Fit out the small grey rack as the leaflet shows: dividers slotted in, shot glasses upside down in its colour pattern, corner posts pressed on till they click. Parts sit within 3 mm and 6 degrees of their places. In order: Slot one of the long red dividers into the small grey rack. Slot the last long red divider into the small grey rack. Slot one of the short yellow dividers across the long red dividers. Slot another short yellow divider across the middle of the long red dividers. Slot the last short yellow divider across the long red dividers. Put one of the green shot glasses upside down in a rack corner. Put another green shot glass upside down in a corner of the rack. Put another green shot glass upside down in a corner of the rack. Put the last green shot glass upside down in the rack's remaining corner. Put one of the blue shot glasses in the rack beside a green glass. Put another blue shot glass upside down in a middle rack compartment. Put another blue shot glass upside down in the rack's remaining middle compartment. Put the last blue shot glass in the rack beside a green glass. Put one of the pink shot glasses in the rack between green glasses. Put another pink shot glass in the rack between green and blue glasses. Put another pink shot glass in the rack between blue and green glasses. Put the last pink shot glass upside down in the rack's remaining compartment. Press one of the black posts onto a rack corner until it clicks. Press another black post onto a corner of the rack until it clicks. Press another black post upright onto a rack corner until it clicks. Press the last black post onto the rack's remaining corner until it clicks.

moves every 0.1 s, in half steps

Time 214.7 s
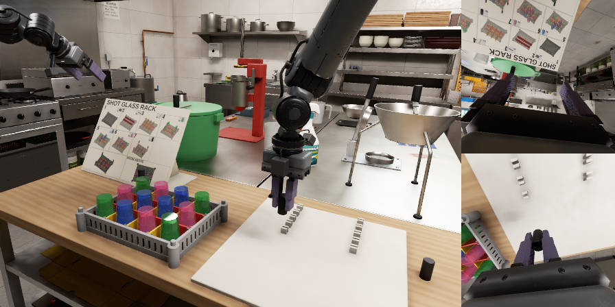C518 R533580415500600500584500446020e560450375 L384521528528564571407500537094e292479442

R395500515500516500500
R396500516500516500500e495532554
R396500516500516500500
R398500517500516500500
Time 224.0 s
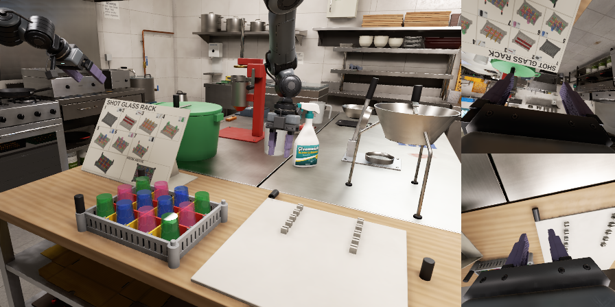C518 R543576493492598484589500455040e531461446 L384524528528564571407500537094e292480442

R500546500e496546502 L500544500e501544498
R500550500e492548504 L500550500e503546495
R501548498e493546503 L500548500e502544497
R500540500e500540500 L500540500e500540500
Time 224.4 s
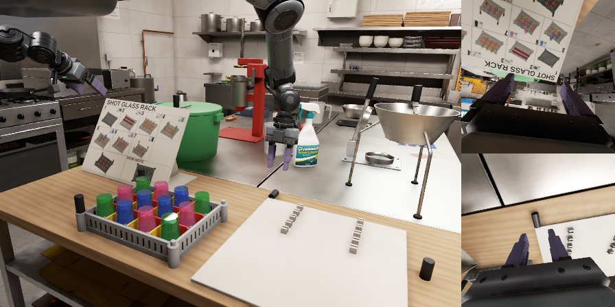C518 R543587492492598484589500455040e529471447 L384534528528564571407500537094e292490441

R499536502e500538500 L500538500e500540500
R499536502e500538500 L500536500e499538502
R500534500e503534499 L500534500e498536503
R501524498e509526497 L500524500e495530508
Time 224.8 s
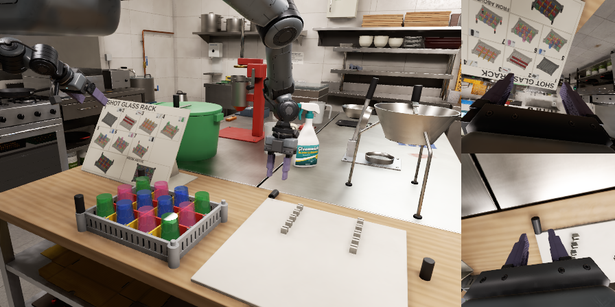C518 R543595492492598484589500455040e530479447 L384542528528564571407500537094e292498441

Re508512498 Le496514507
hold
R499500502
hold
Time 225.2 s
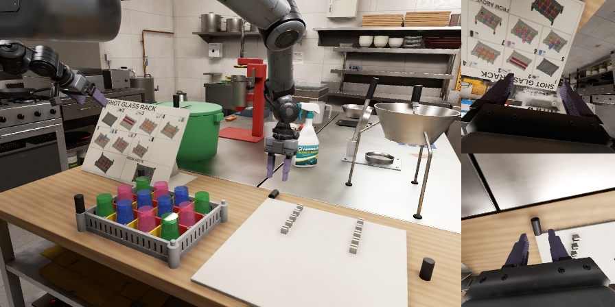C518 R543595493492598485589500455040e531481446 L384542528528564571407500537094e292500442

hold
hold
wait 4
R496520499
R494542498500502500500
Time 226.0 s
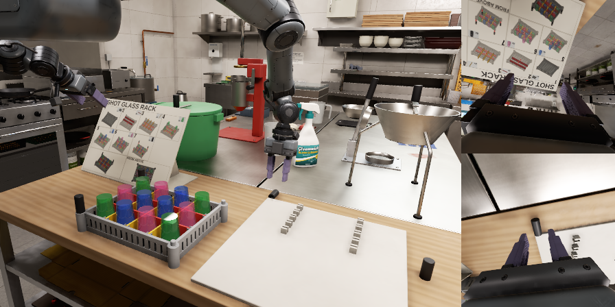C518 R543596493492599485589500455040e530482446 L385542528528564571407500537094e292500442

R492554497
R496552499
R500544500
R500534500
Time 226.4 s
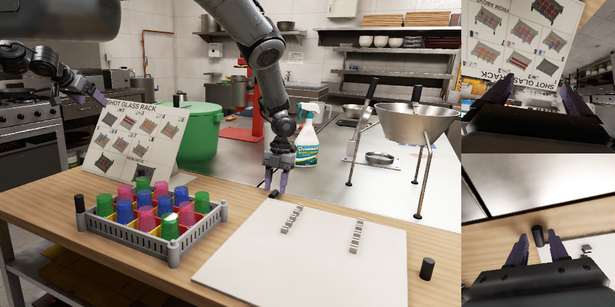C518 R542607492492598484589500454040e519493449 L384542528528564571407500537094e292500442

R499520502
hold
hold
R502498501500500500460
